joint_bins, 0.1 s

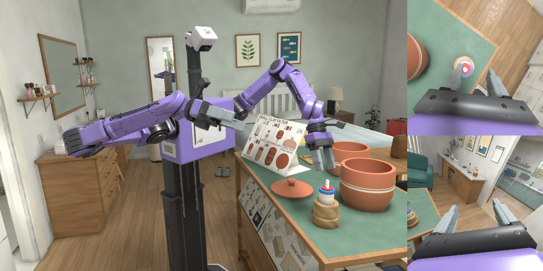R joints 134 88 72 140 36 55 14, 512 -244 448, 96 23 -18, 29 -83 48, 78. L joints 139 22 33 98 -39 -44 -134, 593 126 229, 37 -18 -91, -19 -97 12, 55. Torso joints 822. Base. Camera 1015 -785 601, -74 63 -25, 66 75 -6

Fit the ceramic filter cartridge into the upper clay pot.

128 128 128 128 128 128 128 212 128 128 128 128 128 128 128 199 128 128 128 128
